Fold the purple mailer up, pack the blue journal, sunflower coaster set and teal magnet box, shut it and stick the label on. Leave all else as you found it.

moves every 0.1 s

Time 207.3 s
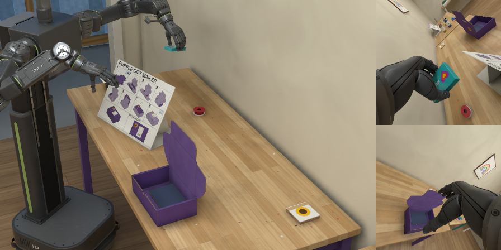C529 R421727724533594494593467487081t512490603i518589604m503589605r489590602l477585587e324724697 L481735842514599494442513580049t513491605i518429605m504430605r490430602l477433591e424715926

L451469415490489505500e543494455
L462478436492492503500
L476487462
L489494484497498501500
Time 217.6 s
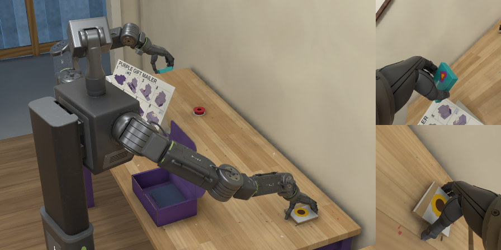C529 R603829664505600493590499544081t513480598i518600598m503600602r489596600l477586587e527757612 L474728768516599505407517469049t512491605i516428606m503429606r489434602l477433591e375714772

Rm501489503l500496502
Rl500495502
Rl500495502
Rl500495502
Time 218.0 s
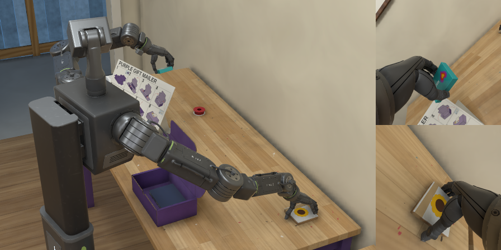C529 R603829664505600493590499544081t513480598i518600598m503599602r489596599l478578591e527757612 L474728768516599505407517469049t512491605i516428606m503429606r489434602l477433591e375714772

Rl499495501
Rl499495501
Ri500499500m500496501l499504498 Li501511499m501516495
Rt500509504i500494502m500493501r500499501l499516493
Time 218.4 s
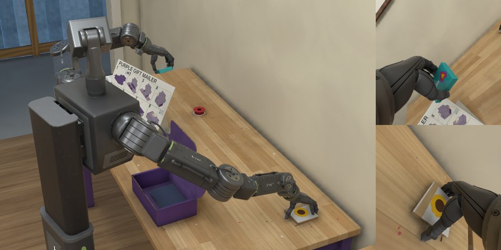C529 R603829664505600493590499544081t513480598i518600598m503597602r489596599l477573592e527757612 L474728768516599505407517469049t512491605i516429606m503429606r489434602l477433591e375714772

Rt500520506i500490504m500491501r500497501
Rt501527507i500487505m501487503r500496501
Rt501524505i500490504r500496501
Rt501524503i500491503m501489503l500499500
